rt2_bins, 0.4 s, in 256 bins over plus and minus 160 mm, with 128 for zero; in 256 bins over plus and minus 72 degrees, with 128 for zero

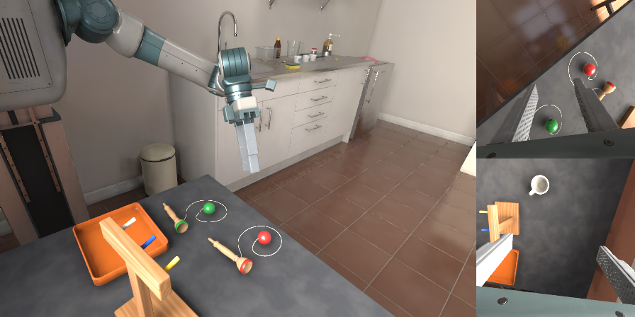R 731 -134 383, 0 0 -100, 0 -100 0, 128. L 557 391 117, 43 -14 -89, 77 -45 45, 55. Camera 932 -38 456, -61 62 -49, 69 72 4

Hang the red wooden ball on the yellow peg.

0 128 128 128 128 128 128 0 175 98 115 149 147 136 145
